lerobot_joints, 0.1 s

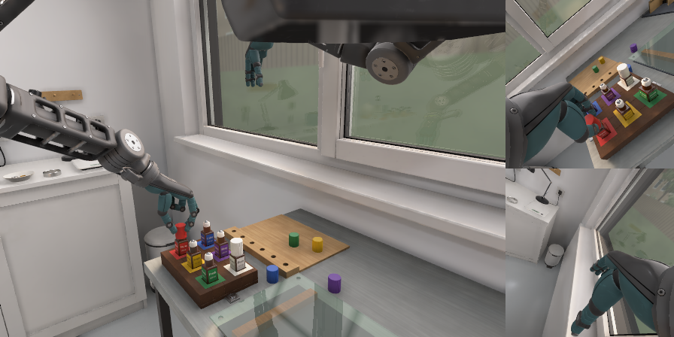R joints 58 8 -43 79 20 -90 39, 672 -45 420, 0 0 -100, 100 1 0, 96, tips 15 -12 123, 21 106 124, 4 106 125, -13 107 122. L joints 33 60 -73 98 91 -35 -57, 403 226 100, 0 0 -100, -25 97 0, 15, tips 18 -33 123, 25 -62 124, 5 -65 125, -10 -43 56. Torso joints 492. Camera -325 234 432, 93 -25 -27, -26 -96 -3
{"right_j1.pos": 58.0, "right_j2.pos": 8.3, "right_j3.pos": -42.7, "right_j4.pos": 79.1, "right_j5.pos": 20.3, "right_j6.pos": -89.7, "right_j7.pos": 38.8, "right_grip.pos": 100, "right_thumb_x.pos": 15.0, "right_thumb_y.pos": -12.0, "right_thumb_z.pos": 123.1, "right_index_x.pos": 21.1, "right_index_y.pos": 105.7, "right_index_z.pos": 124.2, "right_middle_x.pos": 4.0, "right_middle_y.pos": 106.3, "right_middle_z.pos": 125.3, "right_ring_x.pos": -12.5, "right_ring_y.pos": 106.7, "right_ring_z.pos": 121.6, "left_j1.pos": 33.1, "left_j2.pos": 60.1, "left_j3.pos": -72.6, "left_j4.pos": 98.3, "left_j5.pos": 91.0, "left_j6.pos": -35.5, "left_j7.pos": -57.2, "left_grip.pos": 16, "left_thumb_x.pos": 17.9, "left_thumb_y.pos": -33.4, "left_thumb_z.pos": 122.8, "left_index_x.pos": 24.6, "left_index_y.pos": -62.4, "left_index_z.pos": 124.4, "left_middle_x.pos": 5.0, "left_middle_y.pos": -65.0, "left_middle_z.pos": 124.5, "left_ring_x.pos": -10.3, "left_ring_y.pos": -42.9, "left_ring_z.pos": 55.7, "t1.pos": 491.7}

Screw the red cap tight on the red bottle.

{"right_j1.pos": 58.0, "right_j2.pos": 8.3, "right_j3.pos": -42.7, "right_j4.pos": 79.1, "right_j5.pos": 20.3, "right_j6.pos": -89.7, "right_j7.pos": 38.8, "right_grip.pos": 100, "right_thumb_x.pos": 14.9, "right_thumb_y.pos": -12.0, "right_thumb_z.pos": 123.1, "right_index_x.pos": 21.1, "right_index_y.pos": 105.6, "right_index_z.pos": 124.3, "right_middle_x.pos": 3.9, "right_middle_y.pos": 106.3, "right_middle_z.pos": 125.3, "right_ring_x.pos": -12.6, "right_ring_y.pos": 106.7, "right_ring_z.pos": 121.6, "left_j1.pos": 37.0, "left_j2.pos": 54.1, "left_j3.pos": -71.7, "left_j4.pos": 89.8, "left_j5.pos": 100.1, "left_j6.pos": -53.7, "left_j7.pos": -84.6, "left_grip.pos": 1, "left_thumb_x.pos": 20.3, "left_thumb_y.pos": -71.4, "left_thumb_z.pos": 101.8, "left_index_x.pos": 20.5, "left_index_y.pos": -42.4, "left_index_z.pos": 115.9, "left_middle_x.pos": 5.1, "left_middle_y.pos": -42.5, "left_middle_z.pos": 113.0, "left_ring_x.pos": -10.2, "left_ring_y.pos": -42.2, "left_ring_z.pos": 56.3, "t1.pos": 491.6}
